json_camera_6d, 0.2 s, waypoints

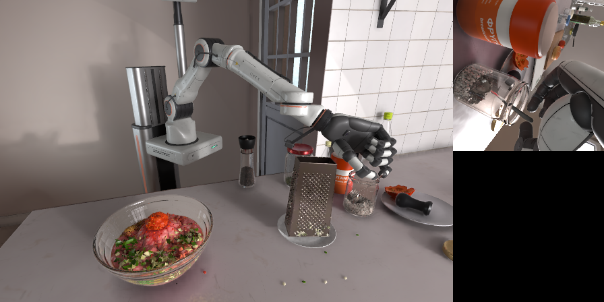R 392 68 594, 32 75 -58, 89 -3 45, 9, tips 24 45 155, 25 89 157, 8 61 105, -14 57 94, -31 55 85. Camera 408, -3 -93 -35
{"arm": {"position": [0.392, 0.068, 0.594], "rotation": [-0.317, 0.659, 0.682, 0.893, -0.034, 0.448], "gripper": 0.009, "thumb": [0.024, 0.045, 0.155], "index": [0.025, 0.089, 0.157], "middle": [0.008, 0.061, 0.105], "ring": [-0.014, 0.057, 0.094], "little": [-0.031, 0.055, 0.085]}}

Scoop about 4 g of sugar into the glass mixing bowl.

{"arm": {"position": [0.392, 0.068, 0.594], "rotation": [-0.317, 0.659, 0.682, 0.893, -0.034, 0.448], "gripper": 0.007, "thumb": [0.024, 0.047, 0.155], "index": [0.025, 0.089, 0.156], "middle": [0.008, 0.061, 0.105], "ring": [-0.014, 0.057, 0.094], "little": [-0.030, 0.055, 0.085]}}
